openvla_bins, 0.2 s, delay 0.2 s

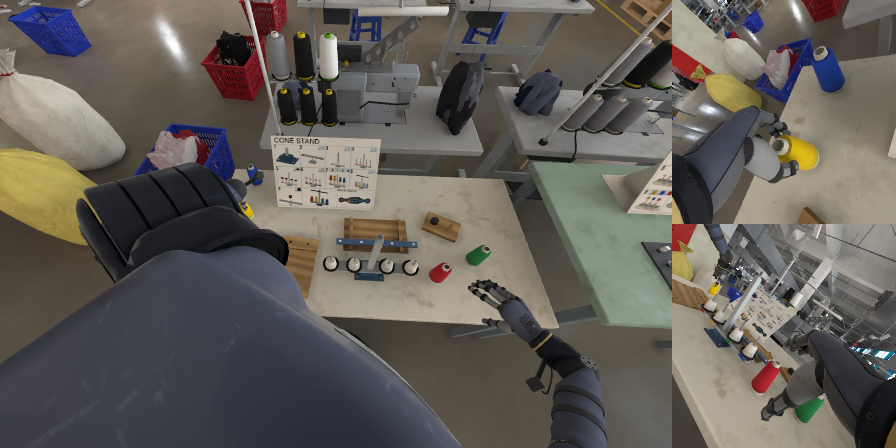R 418 235 699, -34 -3 94, -42 -89 -18, 96, tips 15 -12 123, 21 106 124, 4 106 125, -13 107 122, -28 104 102. L -384 -81 968, 0 50 87, 72 60 -35, 38, tips 15 -19 125, 24 -71 126, 6 -72 125, -10 -40 63, -21 -39 57. Base. Head 44 60. Camera 890, 0 -50 -87

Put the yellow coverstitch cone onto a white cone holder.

128 128 128 128 128 128 255 128 128 128 128 128 128 128 128 128 128 128 128 128 128 128 140 125 111 128 131 134 60 128 131 129 129 126 129 128 127 128 128 128 127 128 128 128 128 128 128 128 128
